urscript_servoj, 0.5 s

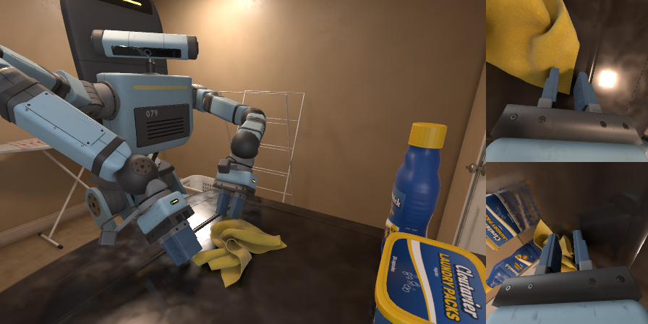R joints -54 125 25 105 -130 27 -12, 660 -458 1067, 67 1 -74, -74 1 -67, 22. L joints 80 -13 -86 54 -91 60 -26, 629 -276 1062, 4 -50 -86, -100 -1 -3, 26. Torso joints 378. Camera 956 -762 1369, -49 82 -29, 86 52 2
servoj([-0.9387, 2.1886, 0.4411, 1.8243, -2.2731, 0.4655, -0.2127]) # right
rq_move(196) # right
servoj([1.3897, -0.2277, -1.5081, 0.9425, -1.5821, 1.0545, -0.4532]) # left
rq_move(184) # left
set_torso([0.378])

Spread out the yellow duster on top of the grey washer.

servoj([-0.9726, 2.2283, 0.4519, 1.7684, -2.2456, 0.4361, -0.2186]) # right
rq_move(247) # right
servoj([1.3858, -0.2372, -1.5069, 0.9218, -1.5740, 1.0632, -0.4643]) # left
rq_move(255) # left
